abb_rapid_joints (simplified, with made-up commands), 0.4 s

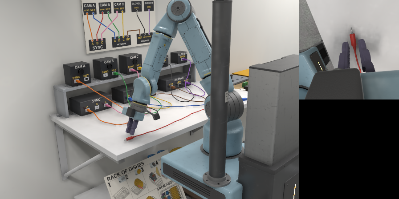R joints 9 30 43 142 27 4 -89, 345 222 898, 1 42 -91, 100 -4 -1, 18. Torso joints 505. Base. Camera -604 895 1401, 74 -60 -30, -64 -77 -4
MoveAbsJ [9.1,29.6,43.1,141.6,27.1,4.4,-88.8], v10, fine, tool0;
g_MoveTo 17.8;
Set_torso [505.3];
Set_base [0.0,0.0,0.0];

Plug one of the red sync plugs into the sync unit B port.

MoveAbsJ [8.0,33.9,42.4,142.0,27.4,-0.7,-87.8], v60, fine, tool0;
Set_base [0.0,-0.2,0.0];
